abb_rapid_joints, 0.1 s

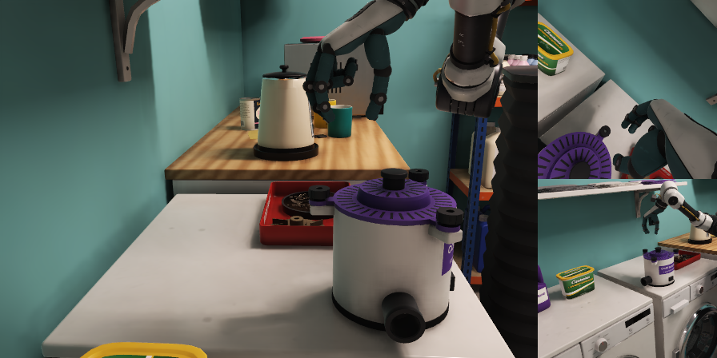R joints 39 10 89 -25 -108 50, 531 -390 265, 1 0 -100, 39 -92 0, 41, tips 15 19 125, 24 75 125, 6 75 126, -10 40 66, -22 39 60. Torso joints 460. Base. Camera 1133 -267 354, -89 -35 -28, -36 93 -3
MoveAbsJ [39.3,10.2,88.9,-25.4,-107.6,49.6], vmax, fine, tool0;
g_MoveTo 40.8;
Set_thumb [14.7,18.8,124.5];
Set_index [23.9,74.6,125.2];
Set_middle [6.0,74.7,125.6];
Set_ring [-10.1,40.3,66.3];
Set_little [-21.7,38.7,59.5];
Set_torso [460.3];
Set_base [0.0,0.0,0.0];

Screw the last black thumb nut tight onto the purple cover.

MoveAbsJ [36.9,11.5,96.0,-19.8,-107.8,41.2], vmax, fine, tool0;
g_MoveTo 41.1;
Set_thumb [14.8,18.9,124.6];
Set_index [23.9,74.5,125.2];
Set_middle [6.0,74.6,125.5];
Set_ring [-10.3,40.3,65.9];
Set_little [-21.5,39.2,59.4];
